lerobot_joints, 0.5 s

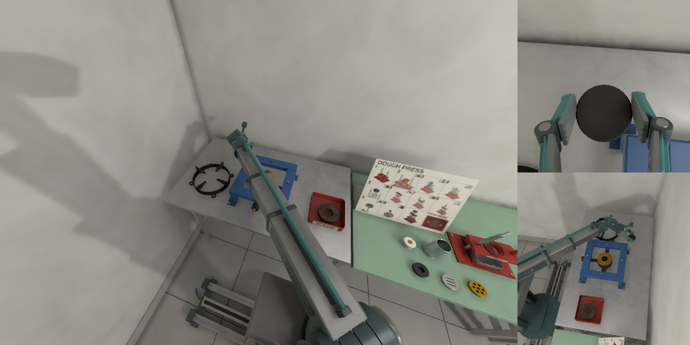R joints -42 88 146 156 -29 -54 -135, 772 533 155, 69 9 -72, 13 -99 0, 56. Torso joints 631. Base. Camera 29 196 837, 62 21 -76, 33 -95 0
{"j1.pos": -42.2, "j2.pos": 88.3, "j3.pos": 146.1, "j4.pos": 156.1, "j5.pos": -29.4, "j6.pos": -53.5, "j7.pos": -134.9, "grip.pos": 59, "t1.pos": 630.7, "forward.pos": 0.0, "left.pos": 0.0, "turn_left.pos": 0.0}

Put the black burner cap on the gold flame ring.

{"j1.pos": -40.6, "j2.pos": 89.7, "j3.pos": 77.2, "j4.pos": 86.9, "j5.pos": -26.0, "j6.pos": -52.6, "j7.pos": -140.7, "grip.pos": 49, "t1.pos": 630.8, "forward.pos": 0.0, "left.pos": 0.0, "turn_left.pos": 0.0}
